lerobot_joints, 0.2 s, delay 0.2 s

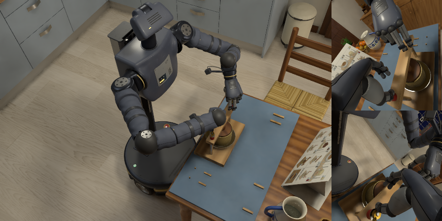R joints 101 37 -104 102 131 -63 -66, 432 -60 1002, 0 0 -100, -48 88 0, 44, tips 20 16 125, 24 75 125, 6 75 125, -10 40 66, -21 39 59. L joints 47 36 -39 130 56 -94 24, 438 89 1003, 1 0 -100, -73 68 0, 36, tips 14 -24 124, 24 -75 126, 6 -76 126, -10 -40 66, -21 -40 59. Torso joints 692. Base. Camera 843 -858 2295, -40 46 -79, 81 58 -8
{"right_j1.pos": 101.0, "right_j2.pos": 37.1, "right_j3.pos": -103.5, "right_j4.pos": 102.3, "right_j5.pos": 130.7, "right_j6.pos": -62.8, "right_j7.pos": -65.7, "right_grip.pos": 46, "right_thumb_x.pos": 20.2, "right_thumb_y.pos": 15.7, "right_thumb_z.pos": 124.8, "right_index_x.pos": 23.7, "right_index_y.pos": 75.2, "right_index_z.pos": 125.0, "right_middle_x.pos": 6.1, "right_middle_y.pos": 75.2, "right_middle_z.pos": 125.2, "right_ring_x.pos": -10.0, "right_ring_y.pos": 40.4, "right_ring_z.pos": 65.9, "right_little_x.pos": -21.2, "right_little_y.pos": 39.5, "right_little_z.pos": 59.3, "left_j1.pos": 46.7, "left_j2.pos": 35.5, "left_j3.pos": -38.7, "left_j4.pos": 130.4, "left_j5.pos": 55.9, "left_j6.pos": -94.0, "left_j7.pos": 23.9, "left_grip.pos": 38, "left_thumb_x.pos": 14.3, "left_thumb_y.pos": -24.2, "left_thumb_z.pos": 123.6, "left_index_x.pos": 23.9, "left_index_y.pos": -75.3, "left_index_z.pos": 125.7, "left_middle_x.pos": 5.8, "left_middle_y.pos": -75.8, "left_middle_z.pos": 125.6, "left_ring_x.pos": -9.8, "left_ring_y.pos": -39.9, "left_ring_z.pos": 65.9, "left_little_x.pos": -21.2, "left_little_y.pos": -39.6, "left_little_z.pos": 59.1, "t1.pos": 691.9, "forward.pos": 0.0, "left.pos": 0.0, "turn_left.pos": 0.0}

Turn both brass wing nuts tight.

{"right_j1.pos": 100.6, "right_j2.pos": 37.7, "right_j3.pos": -103.9, "right_j4.pos": 96.9, "right_j5.pos": 131.5, "right_j6.pos": -63.8, "right_j7.pos": -67.7, "right_grip.pos": 40, "right_thumb_x.pos": 13.5, "right_thumb_y.pos": 21.4, "right_thumb_z.pos": 123.9, "right_index_x.pos": 23.6, "right_index_y.pos": 75.3, "right_index_z.pos": 125.0, "right_middle_x.pos": 6.1, "right_middle_y.pos": 75.9, "right_middle_z.pos": 125.1, "right_ring_x.pos": -10.1, "right_ring_y.pos": 40.2, "right_ring_z.pos": 65.7, "right_little_x.pos": -20.9, "right_little_y.pos": 39.5, "right_little_z.pos": 59.4, "left_j1.pos": 45.5, "left_j2.pos": 38.9, "left_j3.pos": -36.0, "left_j4.pos": 128.4, "left_j5.pos": 55.0, "left_j6.pos": -93.1, "left_j7.pos": 24.9, "left_grip.pos": 45, "left_thumb_x.pos": 18.0, "left_thumb_y.pos": -17.8, "left_thumb_z.pos": 124.0, "left_index_x.pos": 23.9, "left_index_y.pos": -75.4, "left_index_z.pos": 125.6, "left_middle_x.pos": 5.8, "left_middle_y.pos": -75.9, "left_middle_z.pos": 125.5, "left_ring_x.pos": -9.8, "left_ring_y.pos": -40.0, "left_ring_z.pos": 65.5, "left_little_x.pos": -20.9, "left_little_y.pos": -39.6, "left_little_z.pos": 59.2, "t1.pos": 692.3, "forward.pos": -0.2, "left.pos": 0.0, "turn_left.pos": 0.1}
